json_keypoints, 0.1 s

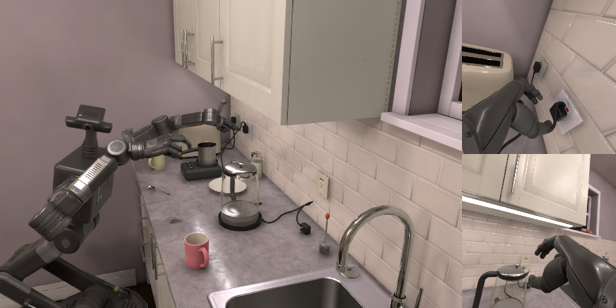R 527 -248 323, 74 46 -49, 64 -24 73, 44, tips 15 17 124, 24 76 125, 6 77 125, -10 41 65, -22 39 60. L 662 515 187, 77 30 -56, 39 -92 5, 48, tips 20 -16 124, 24 -80 126, 6 -79 126, -10 -40 66, -22 -39 60. Base. Camera 806 -1614 800, -8 94 -33, 100 8 0
{"right": {"points": [437.9, -303.2, 381.9, 506.5, -240.5, 299.5, 547.1, -255.9, 346.4], "thumb": [14.8, 17.2, 124.2], "index": [23.8, 75.9, 125.4], "middle": [6.5, 76.5, 125.3], "ring": [-9.9, 40.7, 65.5], "little": [-21.6, 38.8, 59.6]}, "left": {"points": [569.2, 479.4, 254.8, 674.9, 483.3, 188.6, 648.4, 546.4, 185.5], "thumb": [20.3, -15.8, 124.3], "index": [23.7, -80.0, 125.6], "middle": [6.0, -78.5, 125.6], "ring": [-9.8, -40.5, 65.9], "little": [-21.6, -39.2, 59.8]}, "base": [0.0, 0.0, 0.000]}

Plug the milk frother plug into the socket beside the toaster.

{"right": {"points": [438.3, -303.8, 381.6, 506.8, -241.0, 299.2, 547.6, -256.5, 346.2], "thumb": [14.7, 17.3, 124.2], "index": [24.0, 76.3, 125.5], "middle": [6.4, 76.6, 125.2], "ring": [-10.0, 40.8, 65.1], "little": [-21.2, 39.3, 59.2]}, "left": {"points": [559.8, 472.8, 258.2, 666.0, 474.2, 191.5, 638.0, 541.7, 188.4], "thumb": [14.2, -10.3, 124.3], "index": [23.5, -79.5, 125.6], "little": [-21.4, -39.2, 59.9]}, "base": [0.0, 0.0, -0.001]}
